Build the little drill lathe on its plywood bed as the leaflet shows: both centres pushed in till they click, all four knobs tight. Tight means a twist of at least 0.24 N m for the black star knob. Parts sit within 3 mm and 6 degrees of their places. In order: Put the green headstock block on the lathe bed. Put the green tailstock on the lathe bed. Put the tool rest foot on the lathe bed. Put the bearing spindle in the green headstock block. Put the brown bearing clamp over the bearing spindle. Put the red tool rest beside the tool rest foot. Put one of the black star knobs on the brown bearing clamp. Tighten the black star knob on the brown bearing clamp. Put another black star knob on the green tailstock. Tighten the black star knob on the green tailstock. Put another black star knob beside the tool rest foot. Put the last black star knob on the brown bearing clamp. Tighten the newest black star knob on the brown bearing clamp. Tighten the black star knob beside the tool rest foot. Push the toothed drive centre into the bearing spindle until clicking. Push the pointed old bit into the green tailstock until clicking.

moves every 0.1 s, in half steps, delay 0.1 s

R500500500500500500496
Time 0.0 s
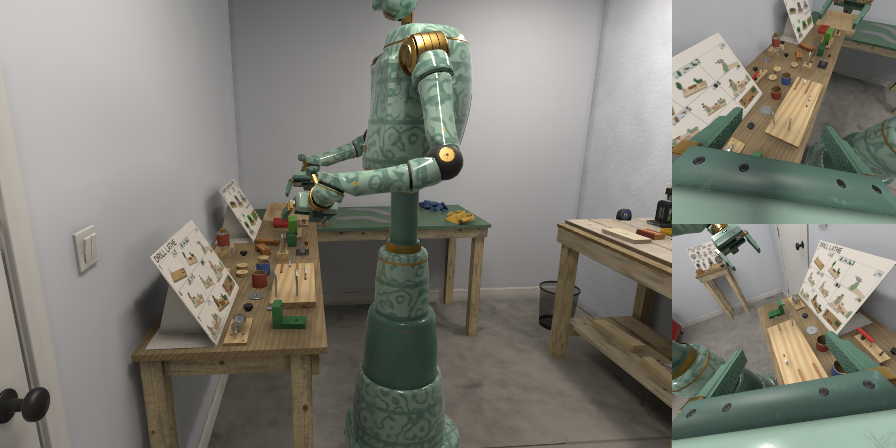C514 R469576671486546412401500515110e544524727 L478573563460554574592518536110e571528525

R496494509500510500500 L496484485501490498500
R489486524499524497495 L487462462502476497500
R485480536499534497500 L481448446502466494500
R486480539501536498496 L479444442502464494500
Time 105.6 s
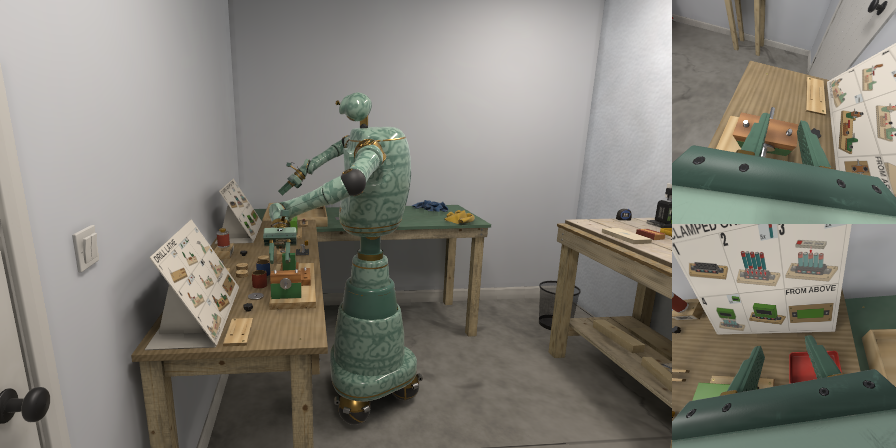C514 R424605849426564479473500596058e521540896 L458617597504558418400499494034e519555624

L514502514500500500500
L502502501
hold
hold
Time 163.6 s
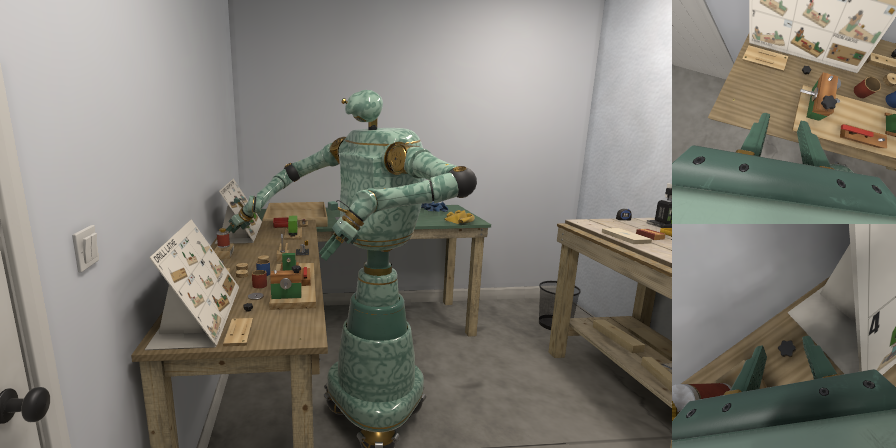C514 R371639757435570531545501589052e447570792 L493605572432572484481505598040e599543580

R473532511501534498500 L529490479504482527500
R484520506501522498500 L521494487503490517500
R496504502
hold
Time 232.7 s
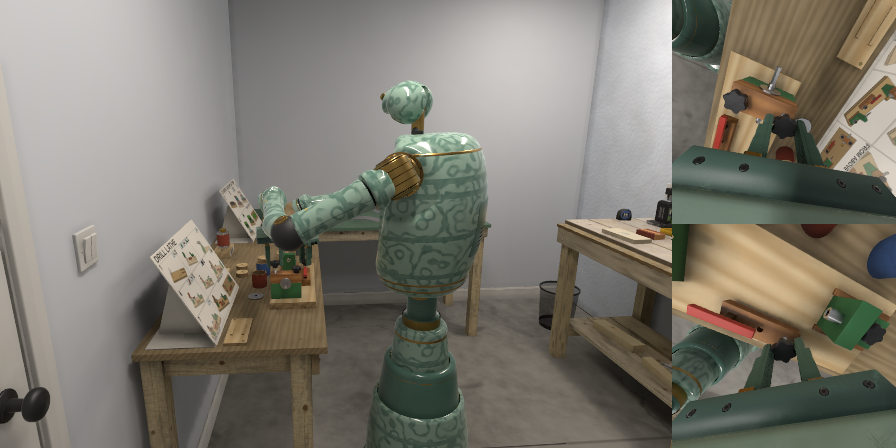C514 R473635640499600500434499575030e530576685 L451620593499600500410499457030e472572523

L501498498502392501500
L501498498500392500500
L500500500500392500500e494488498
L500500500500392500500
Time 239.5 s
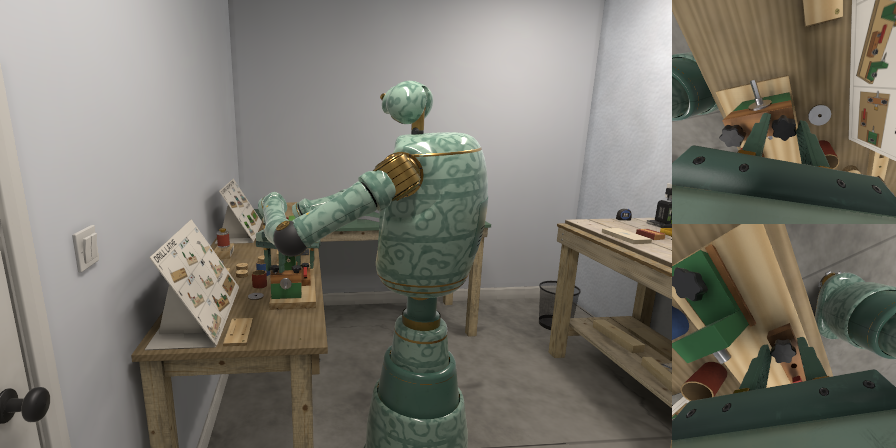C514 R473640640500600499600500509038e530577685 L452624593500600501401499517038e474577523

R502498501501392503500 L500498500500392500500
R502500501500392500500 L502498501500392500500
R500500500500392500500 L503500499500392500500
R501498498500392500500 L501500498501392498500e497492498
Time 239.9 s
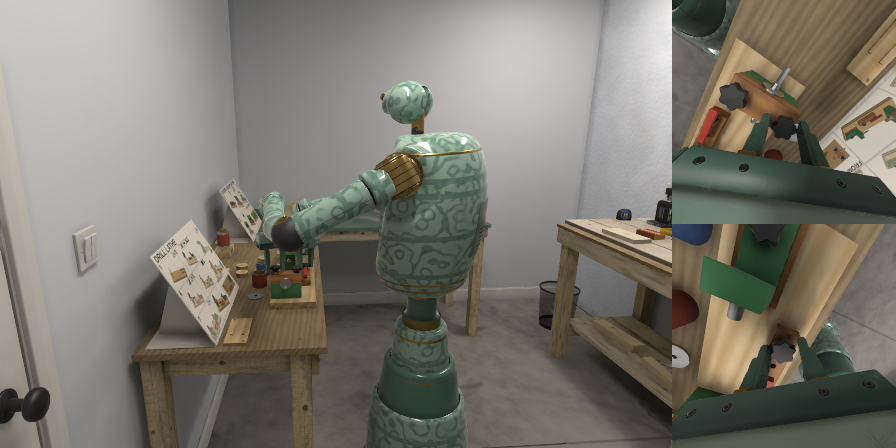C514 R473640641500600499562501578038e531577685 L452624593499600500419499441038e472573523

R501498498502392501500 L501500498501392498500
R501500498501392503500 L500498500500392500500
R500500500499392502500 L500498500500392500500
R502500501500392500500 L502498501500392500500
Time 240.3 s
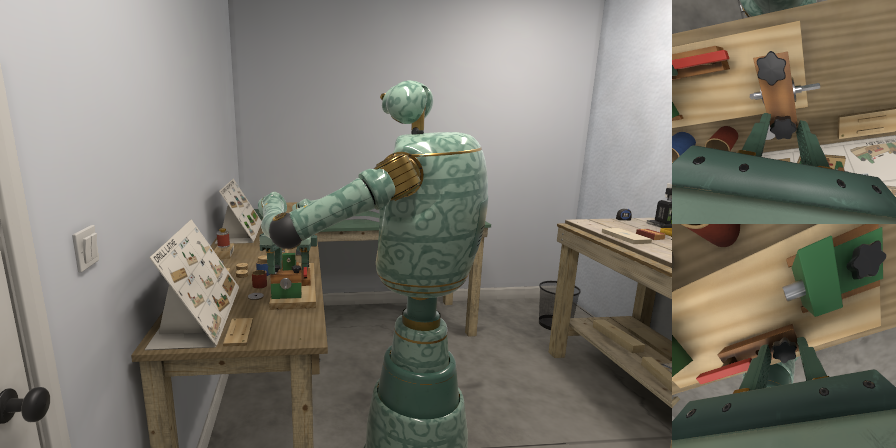C514 R473640640499600499486500599038e531578685 L452624593499600501487500401038e471571522

R502500501500392500500 L501498498500392500500e497492498
R500498500500416500500 L501500498500416500500
R500498500500460500500 L501500498500458500500
hold
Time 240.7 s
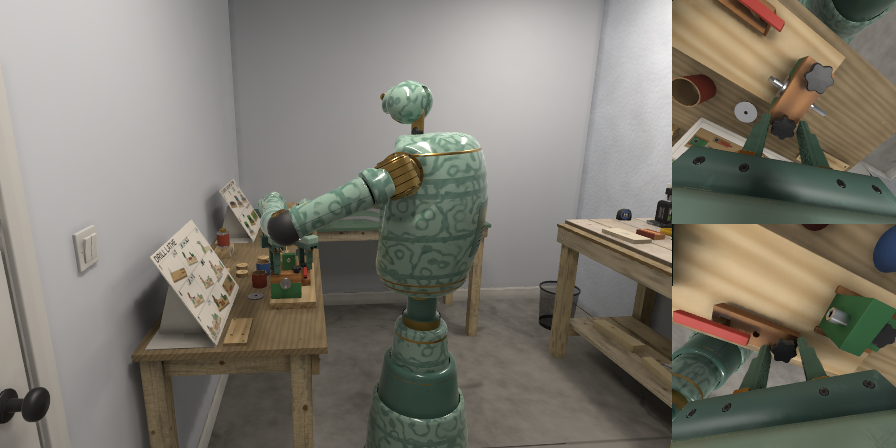C514 R473639641500600500434500575038e531578684 L452624592499600500544500410038e470569522

hold
R503500499500500500462 L502498501502500501462
hold
hold
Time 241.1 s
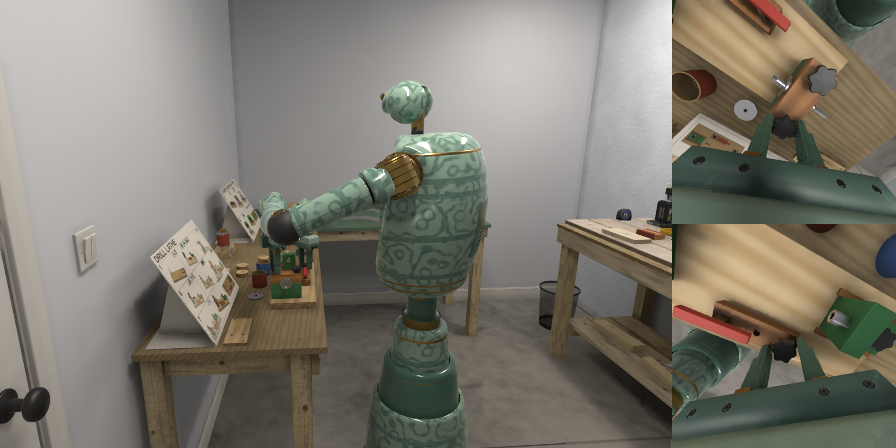C514 R473640641500600499434500575030e531578684 L452624593499600501544501410030e470569522

hold
R501500498500524500500 L500500500500526500500
R501500498500566500500 L500500500500568500500
R500500500500598500500 L500500500500598500500
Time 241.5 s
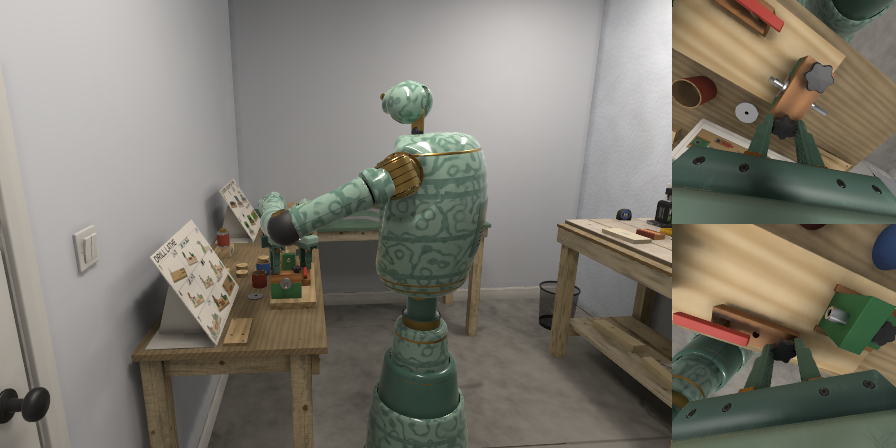C514 R473640641499600500452500588030e531578685 L452624593499600501523501403030e470570522

R500500500500608500500 L500500500500606500500
R500500500500608500500 L500500500500608500500e508516503
R500500500500608500500 L501500498500608500500
R500498500500608500500 L501500498500608500500
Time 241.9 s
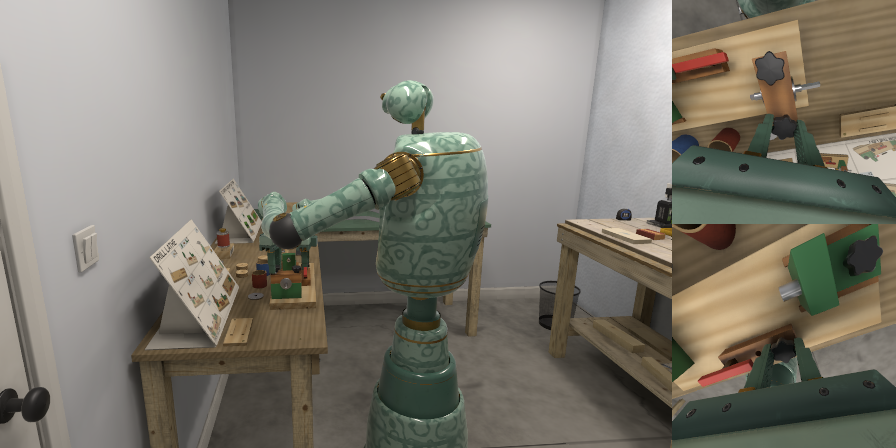C514 R473640640499600500530501595030e531577685 L452624593499600501446500416030e472573522

R502498501500608500500 L501498498500608500500
R502498501498608499500 L501498498500608500500e507516504
R501498503498608499500 L501498498499608502500
R501498503500610500500e500504500 L501498498499608502500
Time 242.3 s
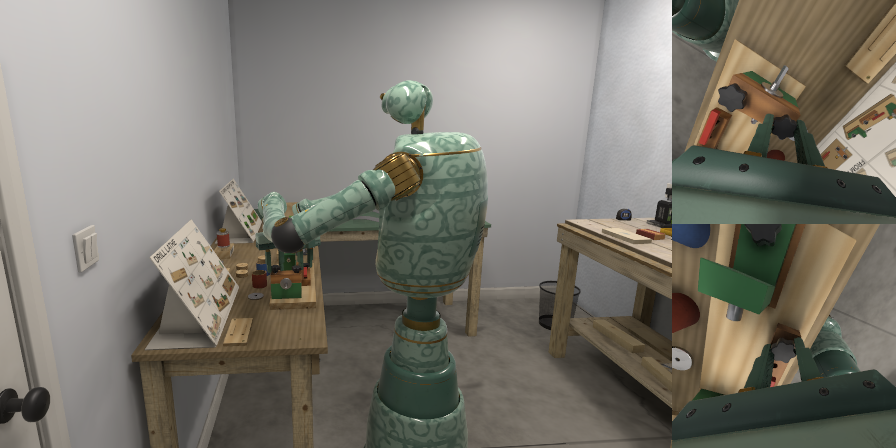C514 R473640640499600499589501545030e530577685 L452624593500600501402500480030e473576523

R501498503500610500500 L501498498500608500500
R501498503500608500500 L501498498500610500500
R503498502501608498500 L500498500499610502500
R503498502501608498500 L500498500499608502500e509516504
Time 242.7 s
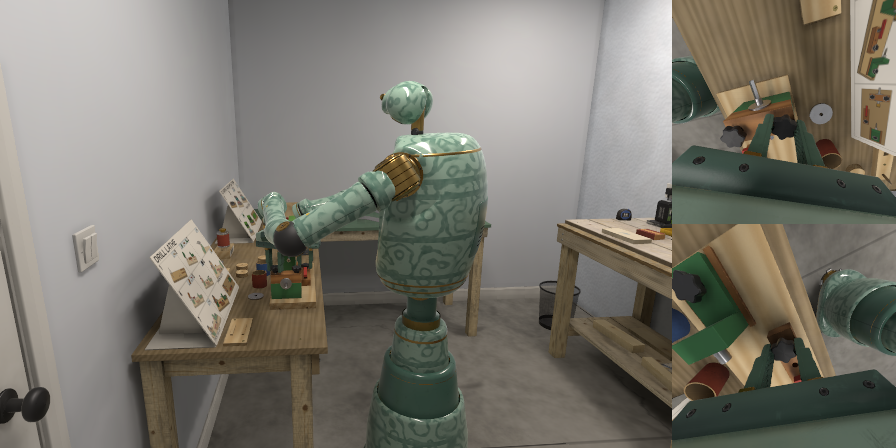C514 R473640640499600499594501466030e530577685 L452624593500600501418500558030e474578524

R503498502499608497500 L500498500502608501500
R503498502498608499500 L500498500502608501500
R503498502499608497500 L500498500501608503500
R503498502499608497500 L500498500501608503500e509516504
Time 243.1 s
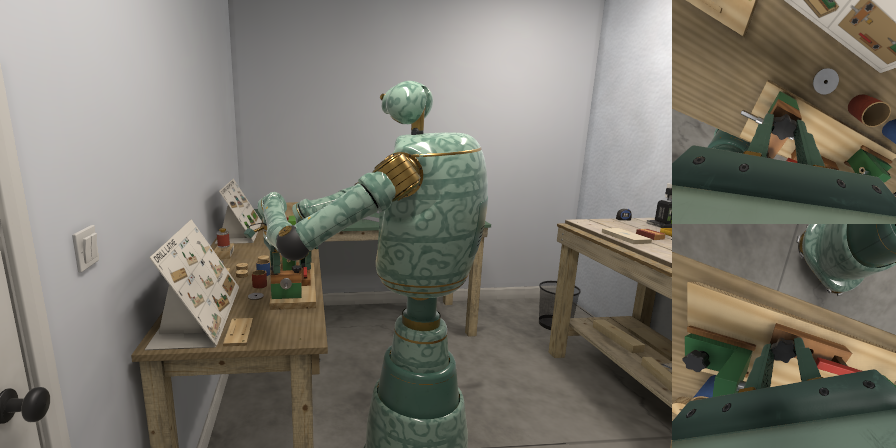C514 R472640640499600500541501409030e530576685 L452624593500600500485500599030e476581525

R504498501498608499500 L500498500502608501500
R504498501498608499500 L500498500502608501500
R504498501498608499500 L500498500502608501500
R504498501497610498500 L500498500502608501500e512516508
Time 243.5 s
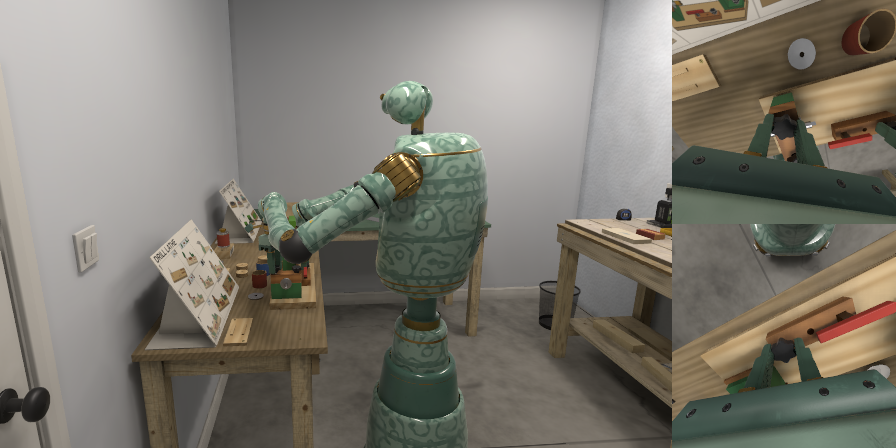C514 R472640641499600501463500407030e529574686 L452624593500600500561500580030e477583526

R504498501497610498500 L500498500502608501500
R504498501497608501500 L500498500502608501500
R503498499499608502500 L500498500500608500500e510516509
R503498499500584500500 L500498500500584500500
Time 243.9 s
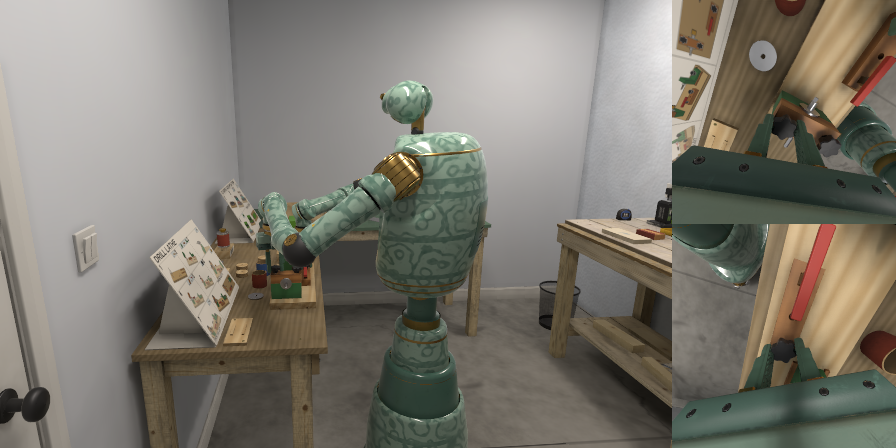C514 R473640641499600500407499463030e529573686 L452624592500600500599500512030e480587527

R503498499500542500500 L500498500500542500500
L500498500500512500500
hold
hold
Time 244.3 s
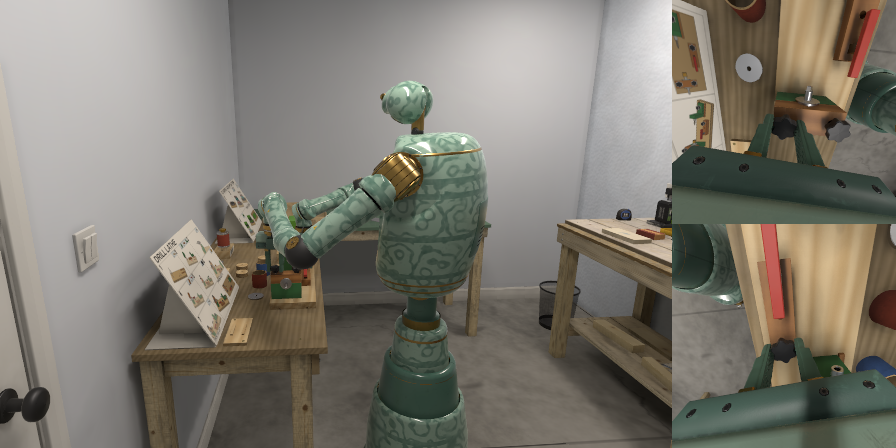C514 R473640641499600500402499481030e529573686 L452624592500600501600501493030e480588528

R503498499499498502510 L500498500500500500510
R503498499499498502508 L500498500500500500508
hold
hold
hold
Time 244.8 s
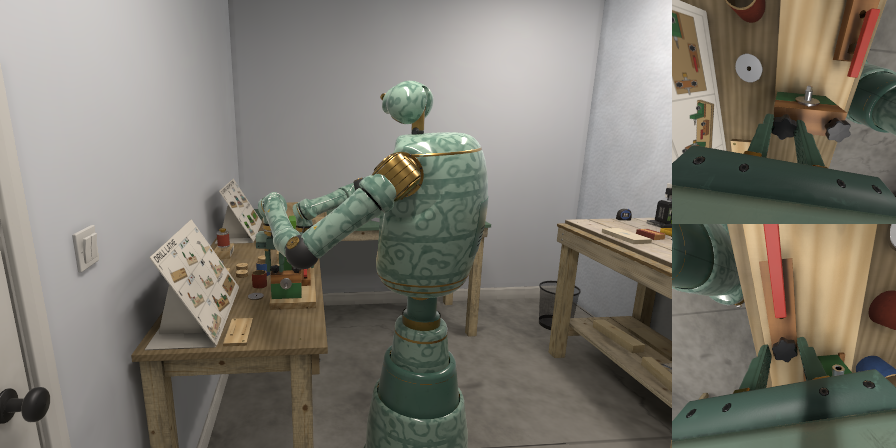C514 R473640641499600500402499481038e529573687 L452624593499600501600501493038e480588528

hold
R501498498500476500500 L502498501500474500500
R501498498500434500500 L502498501500432500500
R501500498500402500500 L501500498500402500500
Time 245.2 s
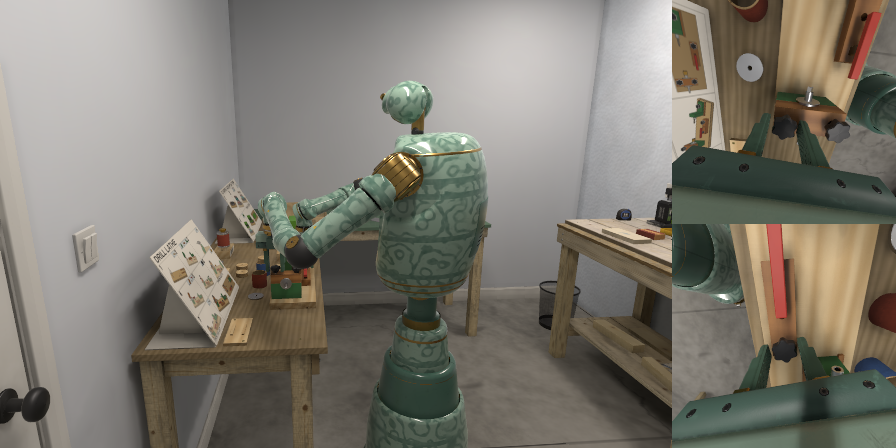C514 R473640641499600499405499468038e529573686 L452624593499600500600501507038e479586527

R500500500500392500500 L503500499500394500500e493490493
R500498500502392501500 L500498500500392500500
R502498501502392501500 L500498500500392500500
R500500500500392500500 L500498500500392500500e494488494
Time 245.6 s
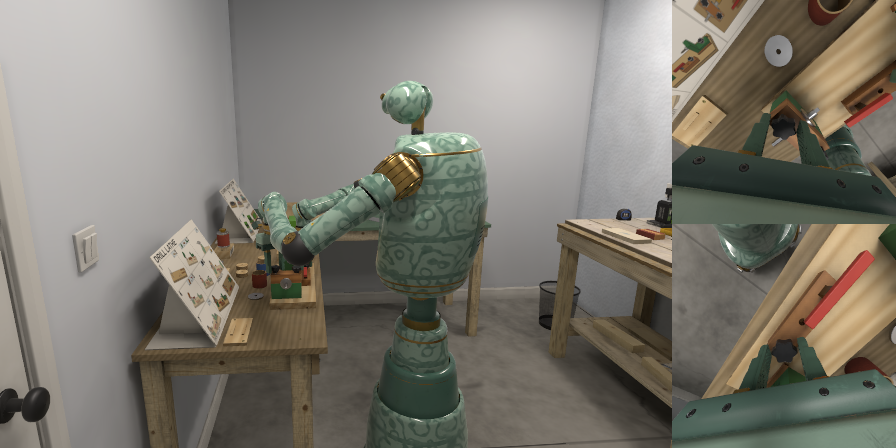C514 R473640641499600500457499410038e529574686 L452624593499600500565500576038e477583526

R500500500500392500500 L503500499502392501500
R501498498500392500500 L503500499500392500500
R503498499502392501500 L501498498500392500500
R500500500502392501500 L500498500500392500500e493490496
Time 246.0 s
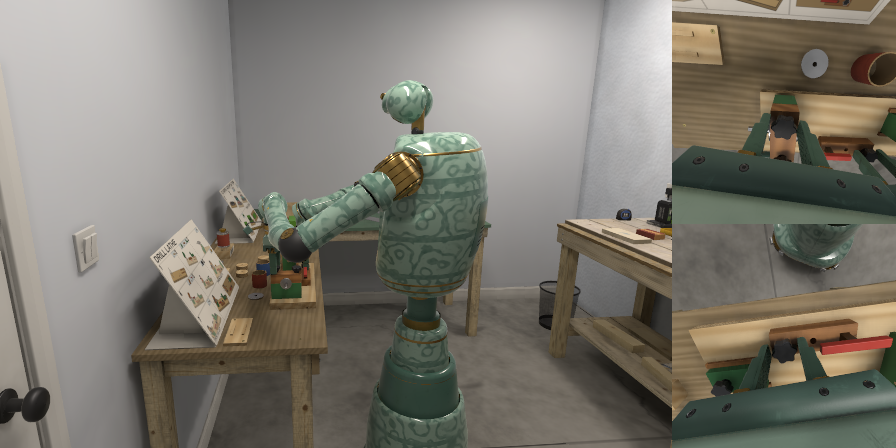C514 R473639640500600499535499406038e530575686 L452624593499600500491500600038e476580524

R500500500500392500500 L502500501501392498500
R500498500500392500500 L502498501501392498500
R500498500501392503500 L500498500500392500500
R501500498501392503500 L501500498500392500500
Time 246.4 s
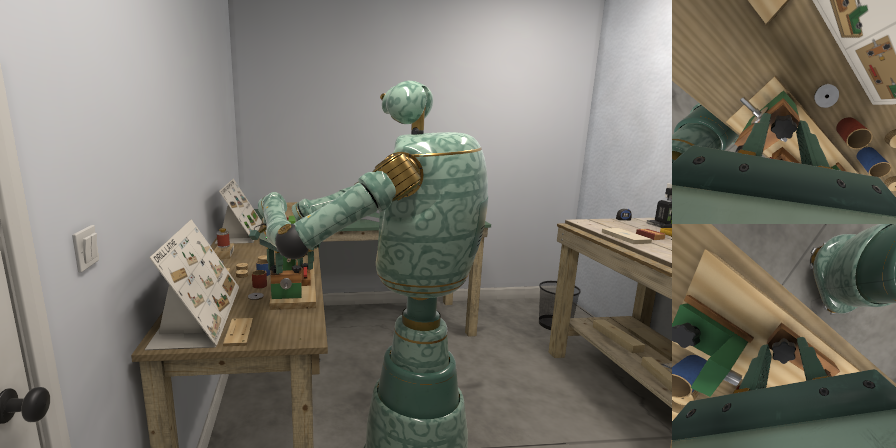C514 R473639641500600499592500460038e530576685 L452624593499600501422499563038e474578523

R502500501500392500500 L501498498500392500500e495492497
R502500501500392500500 L500498500500392500500
R500500500502392501500 L502498501500392500500
R500498500502392501500 L500498500501392498500
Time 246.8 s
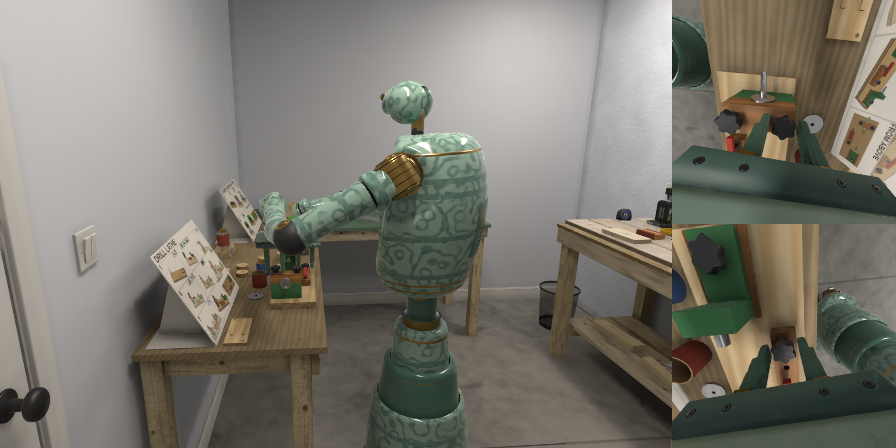C514 R473640641499600499592501538038e530577685 L452624593499600500401499487038e473575523

R501498498500392500500 L501500498501392498500
R501498498499392502500 L501500498500392500500e497492498
R500500500499392502500 L502500501500392500500
R502500501502392501500 L502498501500392500500
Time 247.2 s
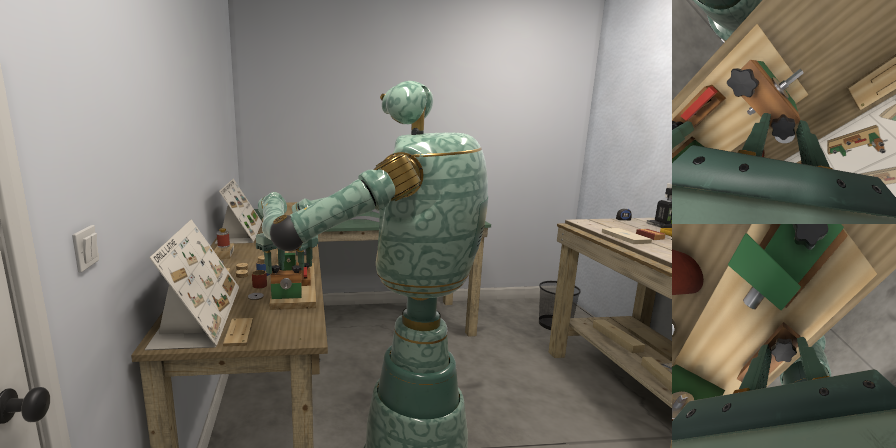C514 R473640640499600499536501593038e531578685 L452624592499600500440500420038e472573522

R502500501502392501500 L500498500500392500500
R501498498500392500500 L500498500501392498500
R500498500500392500500 L501498498500392500500e497492498
R500500500499416502500 L501500498500416500500
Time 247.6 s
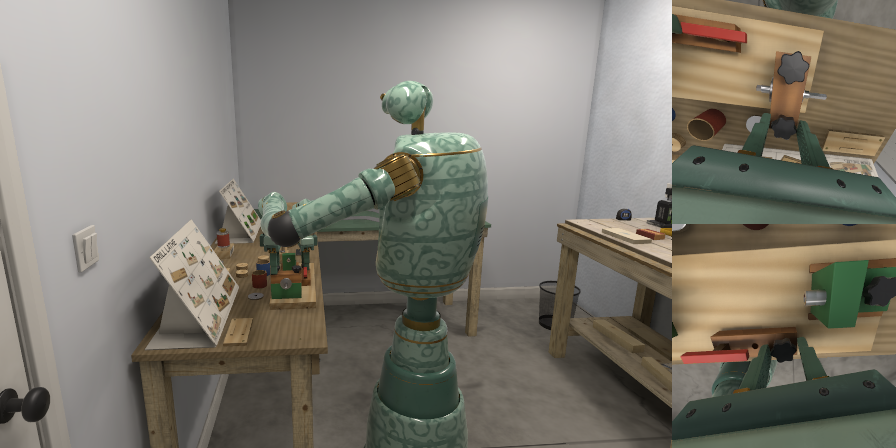C514 R473640640500600500458500591038e531578684 L452624593500600501517501401038e470570522

R503500499499458502500 L500500500500458500500
R503498499500488500500 L500498500
hold
R500500500500502500462 L503498499502500501462
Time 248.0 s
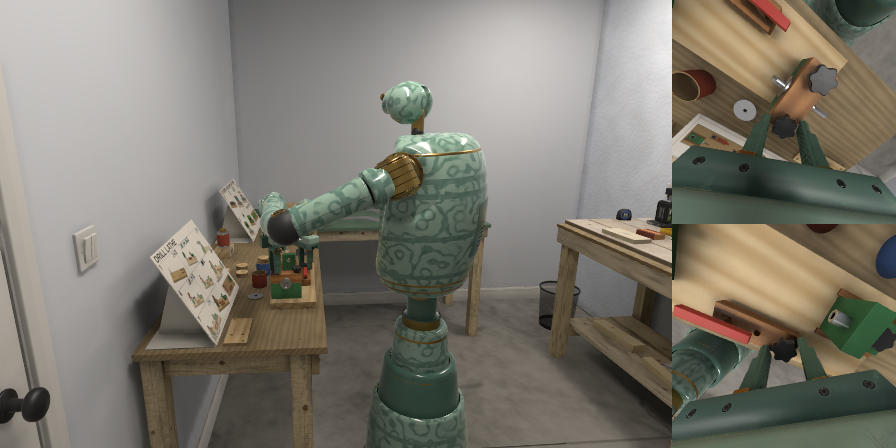C514 R473639641499600499434500575038e531579685 L452624593500600500544500410038e470569522

R500500500
L500500500
hold
R500500500500524500500 L500500500500526500500
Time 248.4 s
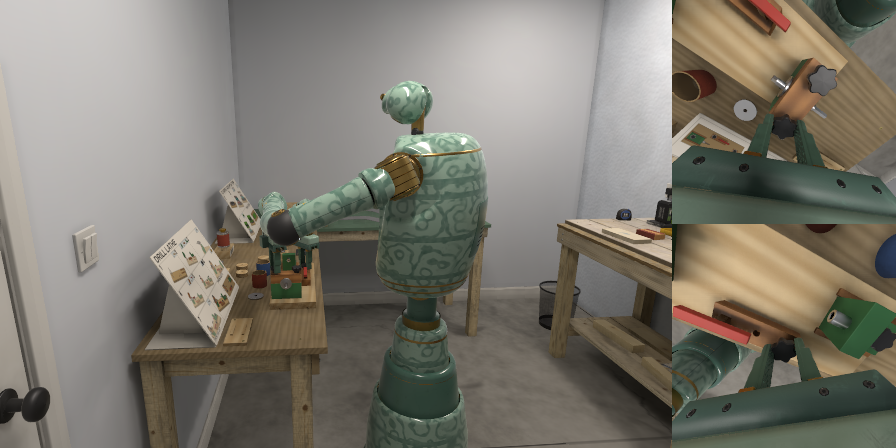C514 R473640641499600499434500575030e531579685 L452624593499600501544501410030e470569522

R500500500500566500500 L500500500500568500500
R500500500500598500500 L500500500500598500500
R500500500500608500500 L500500500500606500500
R500500500498608499500 L500500500500608500500
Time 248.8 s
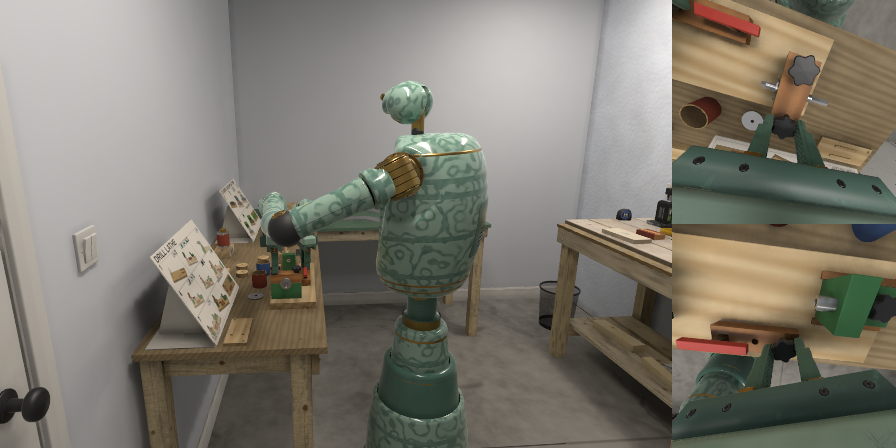C514 R473640640499600500481500598030e531578685 L452624593499600501493501400030e471571522

R500500500498608499500 L500500500500608500500e508518503
R500500500498608499500 L500500500500608500500
R502500501498608499500 L500500500500608500500
R502500501500608500500e503502499 L500500500500608500500
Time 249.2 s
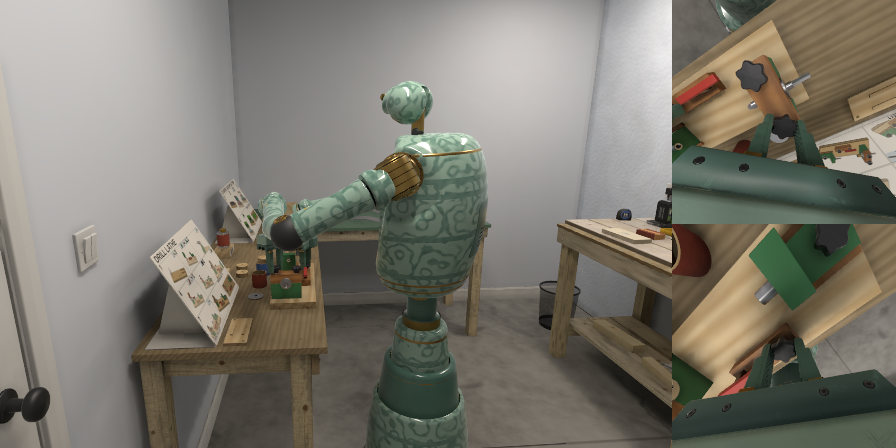C514 R473640640499600500557501582030e530577685 L452624593500600501424500436030e472574523

R502500501500608500500 L500500500499608502500
R502500501498608499500 L500500500500608500500
R502500501498608499500 L500500500500608500500e509518504
R502500501500608500500 L500500500501610503500
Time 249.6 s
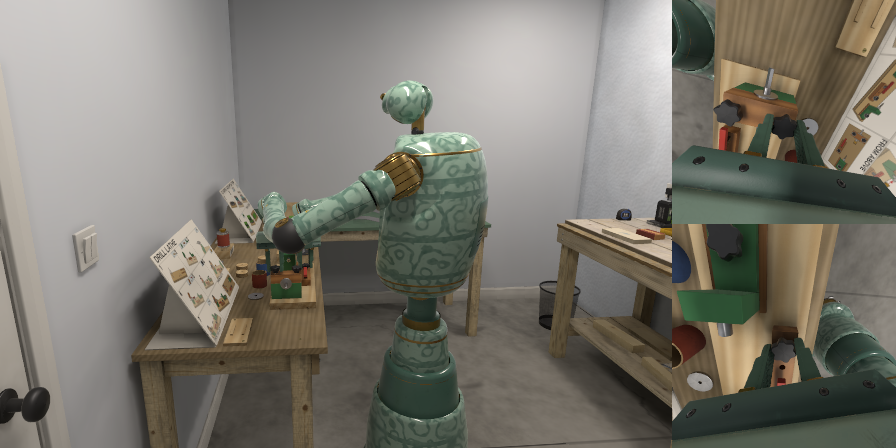C514 R473640640499600499599501516030e530577685 L452624593500600501401500510030e474577523

R502500501500608500500 L500500500502610501500
R503500502498610499500 L500500500500608500500
R503500502499610497500 L500500500501608503500
R503500502499608497500 L500500500501608503500e509518504
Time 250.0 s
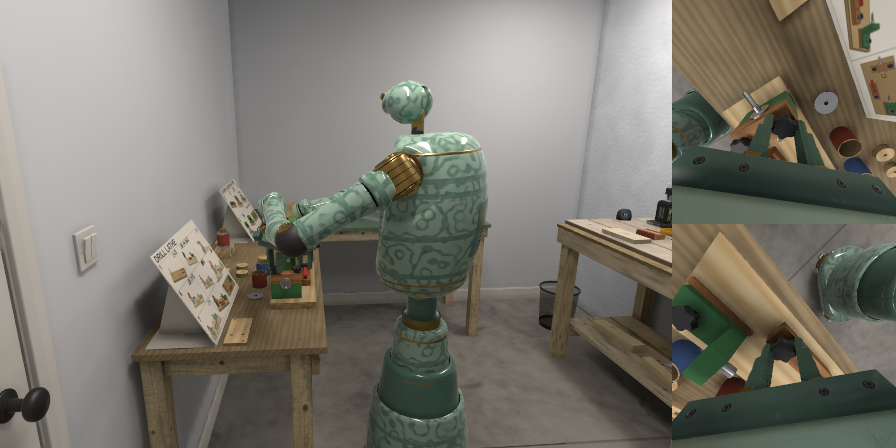C514 R473640640499600499580501439030e530576685 L452624593500600501439500579030e475579524

R503500502499608497500 L500500500499608502500
R503500502499608497500 L500500500502608501500
R503500502498608499500 L500500500502608501500e511516505
R504500501498608499500 L500500500502608501500
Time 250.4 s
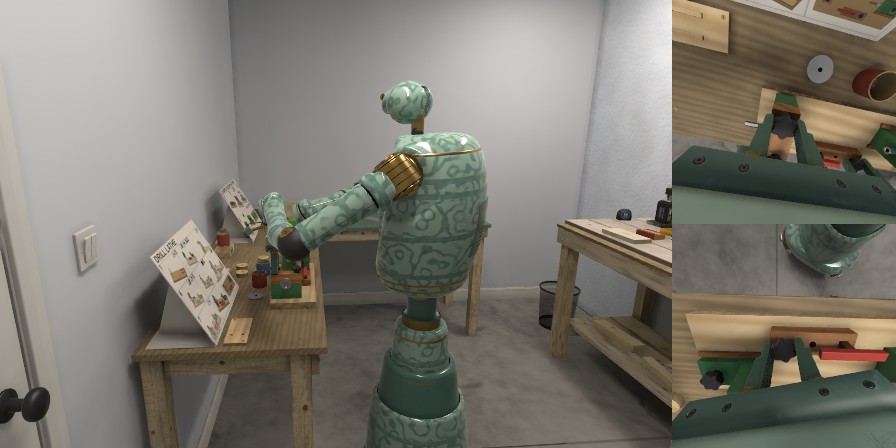C514 R472640640499600500512500401030e530575686 L452624593500600500515500599030e477582525

R504500501498608499500 L500500500502608501500
R504500501497608498500 L500500500502608501500e510516507
R504500501497608498500 L500500500502608501500
R504500501498608499500 L500500500502610501500
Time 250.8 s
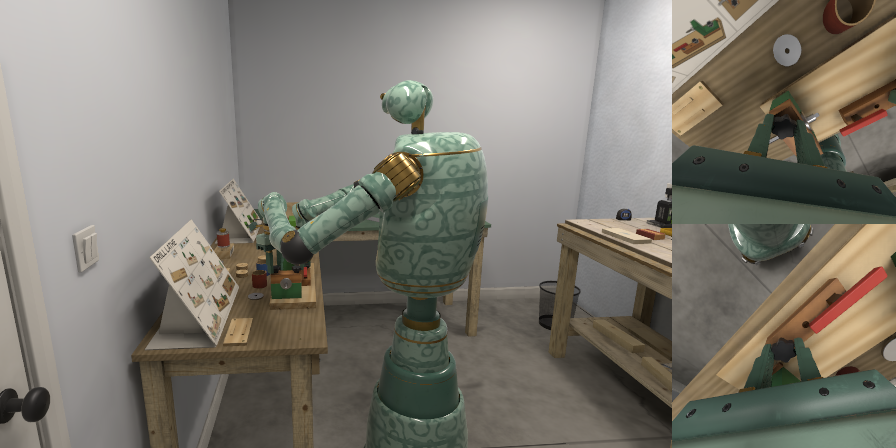C514 R473640641499600500437500423030e529574686 L452624593500600500581500558030e479585526

R503500499498608499500 L500500500500608500500e512516508
R503500499497584501500 L500500500500584500500
R503500499499542502500 L500500500500542500500
hold
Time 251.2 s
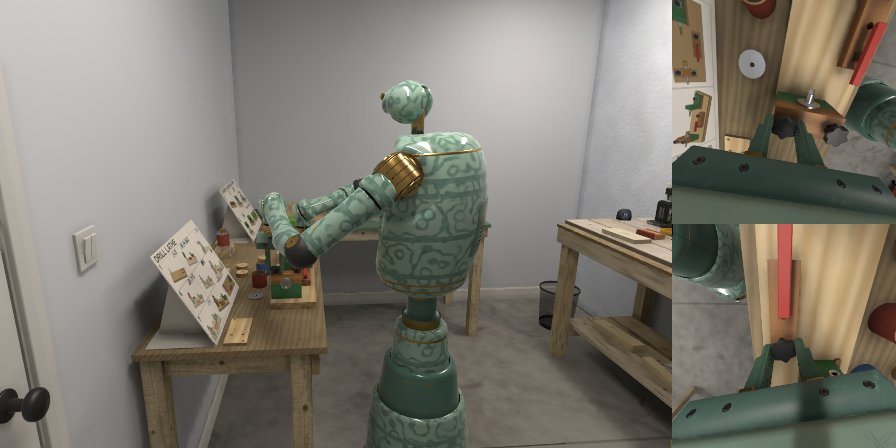C514 R473640641500600499402499479030e529573686 L452624592500600501600500495030e480587528

hold
hold
R503500499500498500510 L500500500500500500510
R503500499500498500508 L500500500500500500508
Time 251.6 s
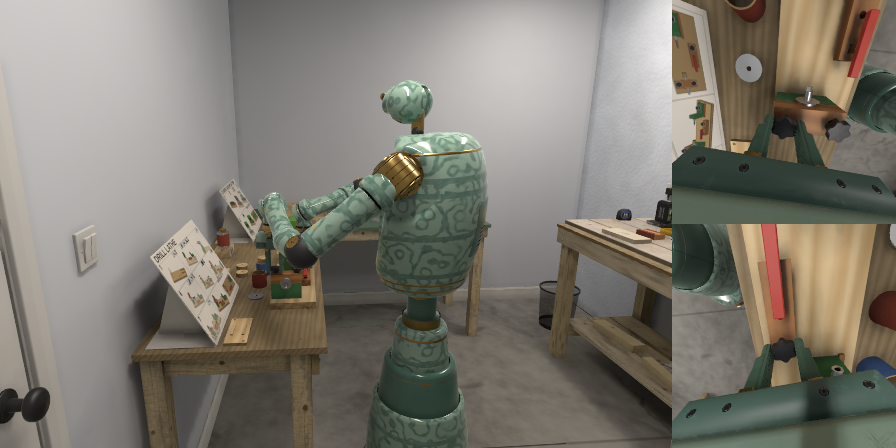C514 R473640641500600499402499481030e529573686 L452624592500600501600500493032e480587528

hold
L502498501
R501498498500476500500 L502498501500474500500
R501498498500434500500 L502498501500432500500
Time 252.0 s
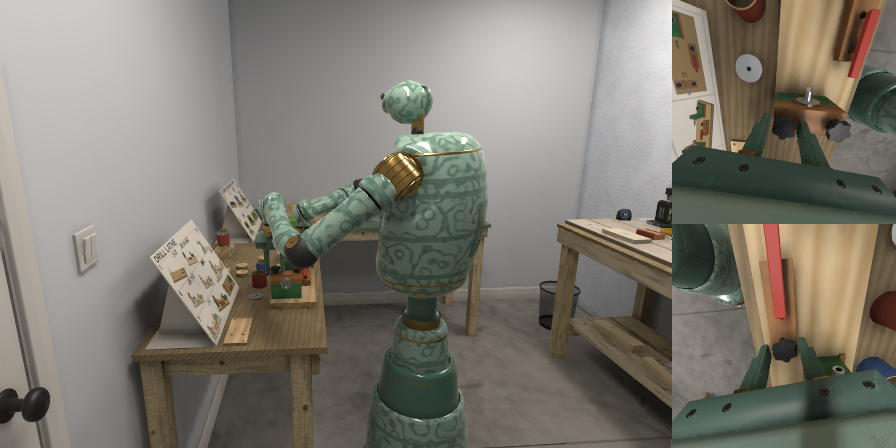C514 R473640641500600500403500474038e529573686 L452624593500600500600500500038e480587528

R500498500499402502500 L501500498500402500500
R500500500501392503500 L501500498500394500500e493492493
R500500500502392501500 L500498500500392500500
R501500498500392500500 L502498501500392500500
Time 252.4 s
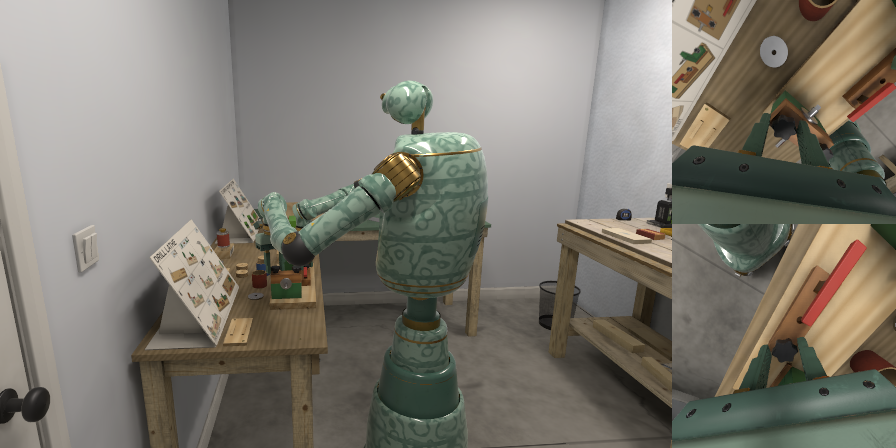C514 R473640641499600500448499415038e529574686 L452624593500600500573500568038e478584526

R500498500500392500500 L500498500500392500500e494488494
R502498501502392501500 L501500498500392500500
R501498498502392501500 L501500498500392500500
R501500498500392500500 L501498498500392500500
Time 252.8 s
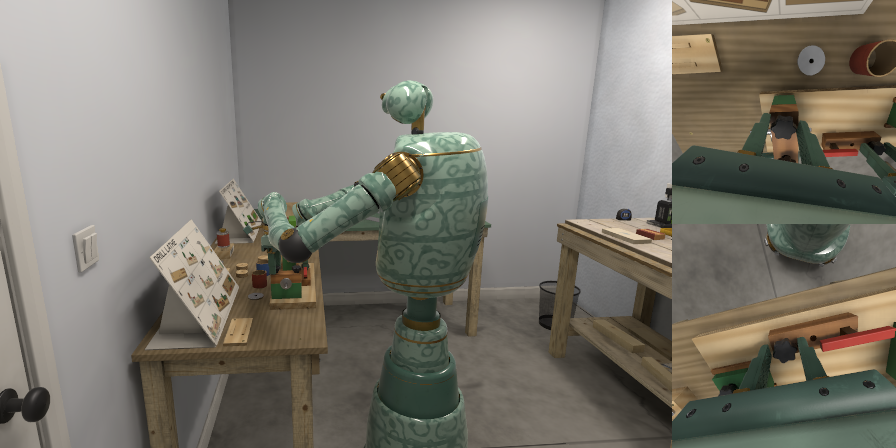C514 R473640641499600500525500403038e530575686 L452625593499600500501500600038e476581525

R500500500500392500500 L500498500500392500500e493490496
R502500501502392501500 L502500501500392500500
R502498501502392501500 L502500501500392500500
R500498500500392500500 L500498500500392500500
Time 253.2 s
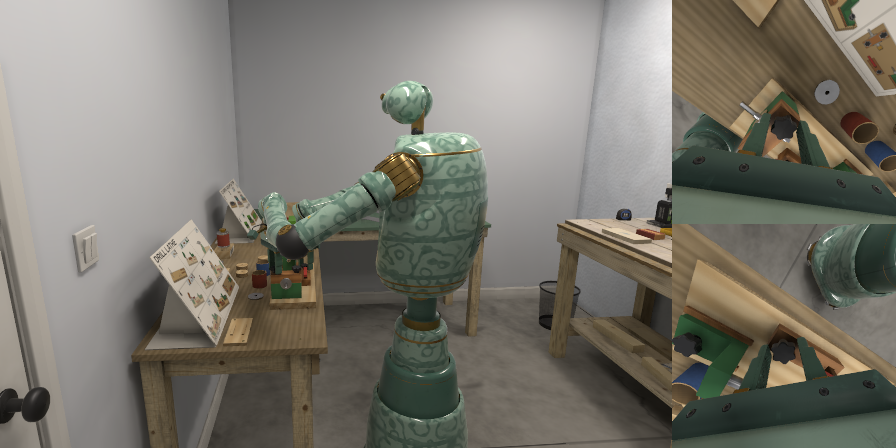C514 R473640641499600500587501451038e530576686 L452624593499600500429499570038e475579524

R500500500500392500500 L501498498501392498500e495490497
R500500500499392502500 L501498498500392500500
R501500498501392503500 L503500499500392500500
R501500498502392501500 L502498501500392500500
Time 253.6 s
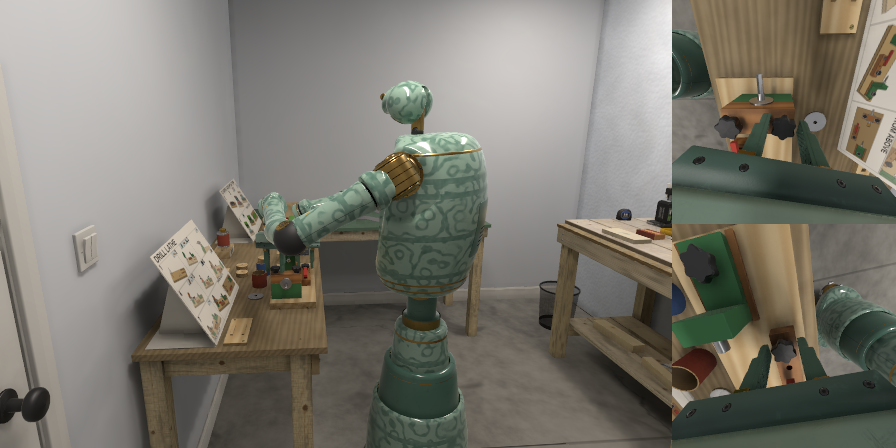C514 R473640641499600499596501529038e531577685 L452625592499600500400499497038e473576523

R501498498502392501500 L500498500501392498500
R500498500500392500500 L500500500501392498500e497492498
R502500501500392500500 L500498500500392500500
R502500501500392500500 L503500499500392500500
